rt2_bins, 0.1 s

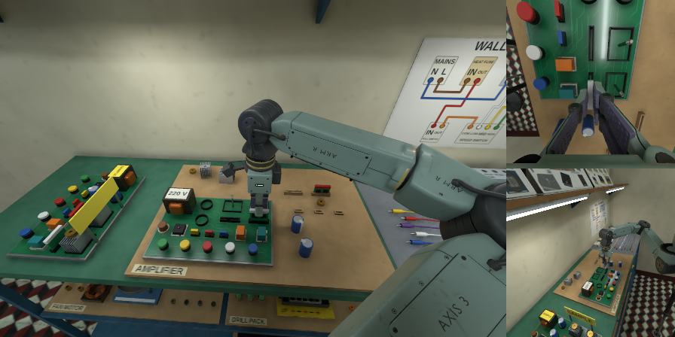R 607 15 89, 0 0 -100, 100 1 0, 8. Base. Head 4 38. Camera 242 6 506, 79 5 -62, 7 -100 0

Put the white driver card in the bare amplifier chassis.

0 128 128 125 128 128 128 255 128 128 128 128 128
